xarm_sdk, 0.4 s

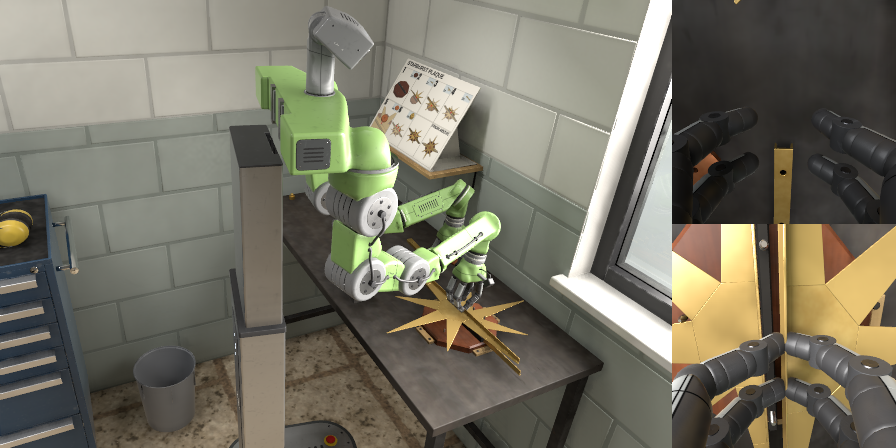R 470 -6 902, -13 -3 -99, -97 -21 14, 0, tips 18 -4 145, 18 6 145, -18 6 146, -18 -5 145. L 544 239 882, 0 0 -100, -99 -13 0, 36, tips 18 26 146, 18 -26 146, -18 -26 146, -18 26 146. Base. Camera -239 -1169 1864, 24 84 -48, 97 -24 5
right.set_servo_cartesian([470.5, -6.4, 901.9, 172.2, -0.2, -78.0])
right.set_gripper_position(0)
right.move_thumb(18.4, -4.5, 144.9)
right.move_index(18.4, 6.0, 145.3)
right.move_middle(-18.4, 5.5, 145.7)
right.move_ring(-18.4, -4.9, 145.3)
left.set_servo_cartesian([544.3, 239.2, 882.0, 179.9, 0.3, -82.6])
left.set_gripper_position(244)
left.move_thumb(18.5, 26.2, 146.2)
left.move_index(18.4, -26.1, 146.3)
left.move_middle(-18.4, -26.1, 146.3)
left.move_ring(-18.4, 25.9, 146.4)
base.move(0.0, 0.0, 0.0)

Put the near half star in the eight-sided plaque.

right.set_servo_cartesian([470.7, -5.0, 880.4, 173.7, -0.1, -77.7])
right.move_thumb(18.4, 25.6, 123.9)
right.move_index(18.4, -36.1, 110.7)
right.move_middle(-18.4, -38.2, 108.1)
right.move_ring(-18.4, 38.2, 110.2)
left.set_servo_cartesian([544.0, 239.1, 882.2, 179.9, 0.3, -82.6])
left.set_gripper_position(245)
left.move_thumb(18.5, 25.9, 146.3)
left.move_index(18.4, -26.9, 146.0)
left.move_middle(-18.4, -26.9, 146.3)
left.move_ring(-18.4, 25.8, 146.3)
base.move(0.1, -0.1, 0.0)
